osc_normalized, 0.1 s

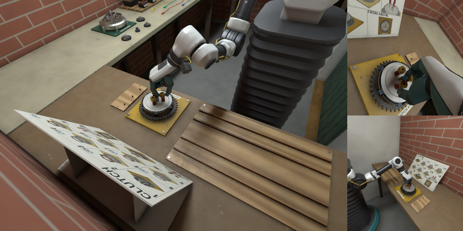R 518 -346 88, 0 0 -100, 55 -83 0, 9, tips 16 30 124, 15 65 125, 7 45 63, -10 43 56, -22 42 51. Base. Camera 917 -18 558, -53 -38 -76, -52 85 -6

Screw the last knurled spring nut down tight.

[0.000, 0.000, 0.000, 0.006, 0.002, 0.262, 0.78, 0.000, 0.000, 0.000, 0.000, 0.000, 0.000, 0.000, 0.000, 0.000, 0.000, 0.000, 0.000, 0.000, 0.000, 0.000, 0.000, 0.000, 0.000]
